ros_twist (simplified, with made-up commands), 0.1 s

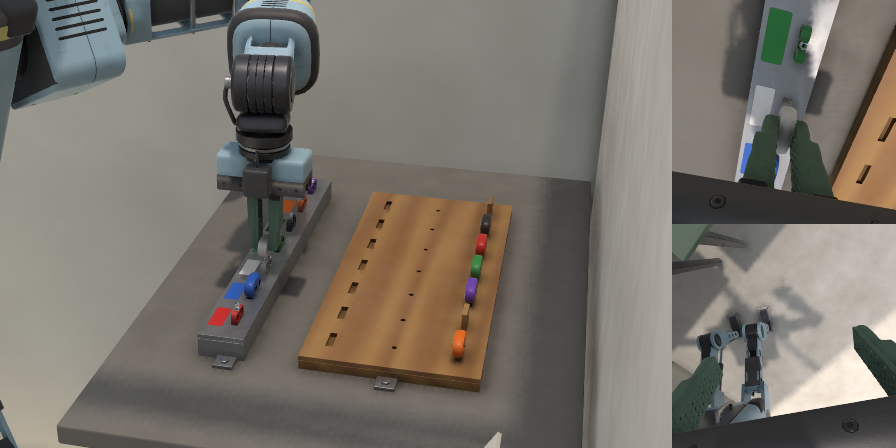R 331 -320 332, 0 0 -100, 0 -100 0, 110. L 355 369 75, -1 0 -100, 83 55 0, 12. Base. Camera 1327 -462 720, -64 63 -44, 70 72 1

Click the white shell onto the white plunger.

right_twist: {linear: {x: 0.000, y: 0.000, z: 0.000}, angular: {x: 0.00, y: 0.00, z: 0.00}}
right_gripper: {position: 0.110}
left_twist: {linear: {x: 0.002, y: 0.003, z: -0.026}, angular: {x: 0.00, y: 0.00, z: 0.00}}
left_gripper: {position: 0.000}
cmd_vel: {linear: {x: 0.000, y: 0.000}, angular: {z: 0.00}}
